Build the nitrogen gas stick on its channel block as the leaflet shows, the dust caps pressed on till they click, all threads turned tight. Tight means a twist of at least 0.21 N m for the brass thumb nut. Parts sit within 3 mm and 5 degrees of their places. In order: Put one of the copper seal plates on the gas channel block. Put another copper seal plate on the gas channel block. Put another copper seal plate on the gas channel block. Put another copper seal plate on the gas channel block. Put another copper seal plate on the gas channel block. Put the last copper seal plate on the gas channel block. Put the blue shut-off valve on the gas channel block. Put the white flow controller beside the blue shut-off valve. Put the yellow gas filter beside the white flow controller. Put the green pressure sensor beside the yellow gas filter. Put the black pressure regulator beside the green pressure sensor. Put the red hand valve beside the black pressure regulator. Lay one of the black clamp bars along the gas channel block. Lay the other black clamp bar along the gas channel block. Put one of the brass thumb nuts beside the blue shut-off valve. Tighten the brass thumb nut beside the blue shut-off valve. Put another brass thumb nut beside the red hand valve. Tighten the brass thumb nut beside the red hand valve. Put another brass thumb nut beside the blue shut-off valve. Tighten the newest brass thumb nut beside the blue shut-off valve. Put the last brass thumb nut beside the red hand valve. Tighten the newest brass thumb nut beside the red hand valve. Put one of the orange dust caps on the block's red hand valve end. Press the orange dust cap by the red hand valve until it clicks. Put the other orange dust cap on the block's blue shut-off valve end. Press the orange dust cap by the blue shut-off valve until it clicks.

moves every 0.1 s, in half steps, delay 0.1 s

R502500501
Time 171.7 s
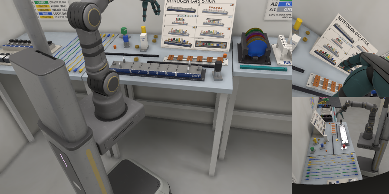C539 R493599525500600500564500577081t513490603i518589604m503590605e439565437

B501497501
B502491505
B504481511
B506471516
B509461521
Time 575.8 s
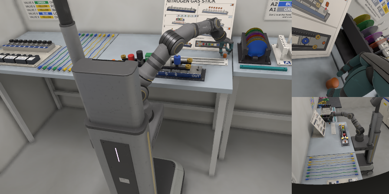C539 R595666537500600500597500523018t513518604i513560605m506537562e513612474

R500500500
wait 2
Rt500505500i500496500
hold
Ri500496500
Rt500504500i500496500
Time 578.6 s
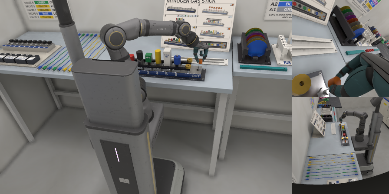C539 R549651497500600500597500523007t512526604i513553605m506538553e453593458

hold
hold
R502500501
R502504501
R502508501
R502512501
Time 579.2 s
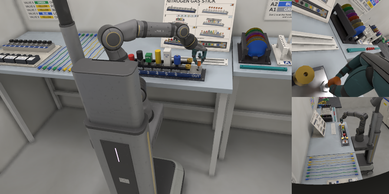C539 R549652496500600500597500523007t512526604i513553605m506538553e453593458

R502512501
R502514501
R500514500
R500514500
R500512500
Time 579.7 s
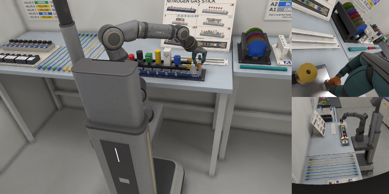C539 R549655496500600500597500523007t512526604i513553605m506538553e453593458

hold
hold
hold
hold
Rt501504499i500496499
Rt500499500i500499500
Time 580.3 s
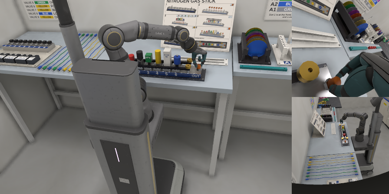C539 R549656496500600500597500523007t512526604i513553605m506538553e453593458

Ri500501500
Rt500498500i500502500
Rt500498500i500502500
Rt500497500i500503500
Rt500495500i500505500m500499504
Rm500500505
Ri500503500m500500505
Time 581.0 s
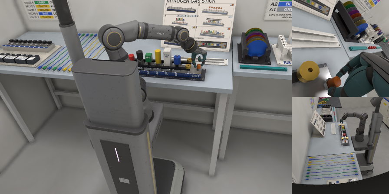C539 R549656496500600500597500523015t512520604i513558605m506537555e453593458

Rt501498500m499500505
Rm499499504
Rm500500502
R502492501m500500502
R502478501
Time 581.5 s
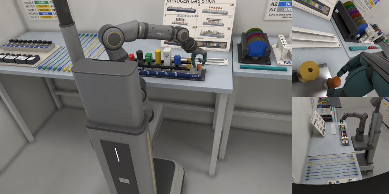C539 R549656496500600500597500523018t513518604i513560606m505537561e453593458

R505468503
R512468503m500500501
R523480505
R534496506
R533506508
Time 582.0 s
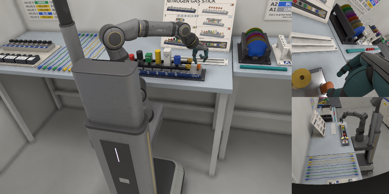C539 R551651497500600500597500523018t513518604i513560606m505537562e454593458

hold
hold
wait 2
R502502501
R503508499
R503512499
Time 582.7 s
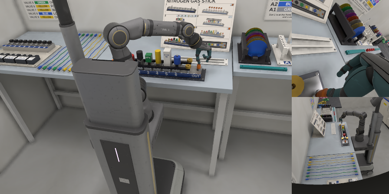C539 R554652498500600500597500523018t513518604i513560606m505537562e459592458

R500514500
R500516500
R500520500
R502524501
R502528501t499499501
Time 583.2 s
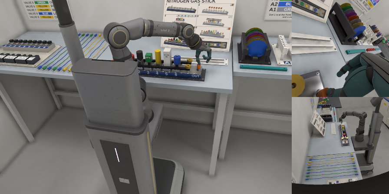C539 R554653497500600500597500523017t513519604i513560606m505537562e459592459

R502530501
R502530501498500499500
R503502502
hold
hold
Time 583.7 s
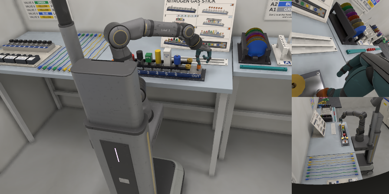C539 R554653497499600500597501523017t513519604i513560606m505537562e460592458

R500502500501500498500
hold
hold
R500480500t499495500i500504500
R500452500t499488500i500510500
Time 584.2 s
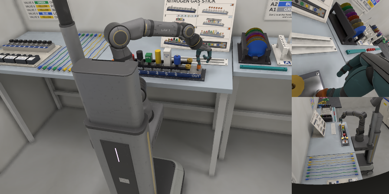C539 R555653498500600500597500523018t513518605i513560606m505537562e459592458

R499414502
R499394502t501494500
R499396502
R500416500
R500450500
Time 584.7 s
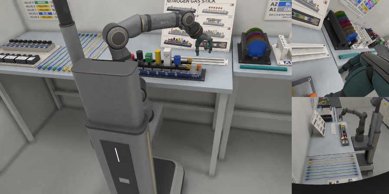C539 R554637498500600500597500523033t513507605i513570606m505537562e458592458

R502476501
R502494501
hold
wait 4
R503500502
hold
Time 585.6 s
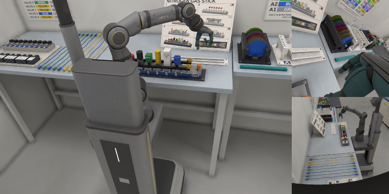C539 R554631497500600500597500523033t513507605i513570606m505537562e458592458

hold
hold
hold
hold
hold
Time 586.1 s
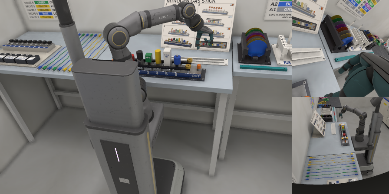C539 R555631498500600500597500523033t513507605i513570606m505537562e458592458

hold
hold
hold
hold
hold
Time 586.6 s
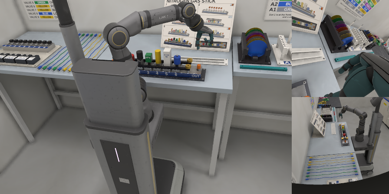C539 R555631498500600500597500523033t513507605i513570606m505537562e458592458

done
